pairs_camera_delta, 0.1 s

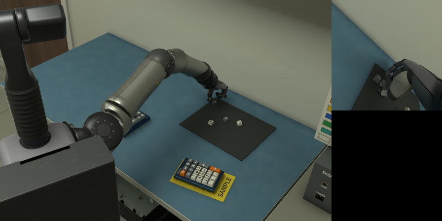R 197 -41 1589, 0 78 62, 83 -35 44, 9, tips 15 24 91, 15 54 92, 6 37 62, -8 34 55. Base. Camera 1787, 1 -78 -62

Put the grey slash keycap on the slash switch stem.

position x=+5 y=+2 z=+3 rotation rx=+0.2 ry=+0.2 rz=+0.0 grip=+1 thumb thumb_x=+0 thumb_y=-1 thumb_z=+1 index index_x=+0 index_y=+0 index_z=+0 middle middle_x=+0 middle_y=+0 middle_z=+0 ring ring_x=+0 ring_y=+0 ring_z=+0 | base forward=+0 left=+0 turn_left=+0.0
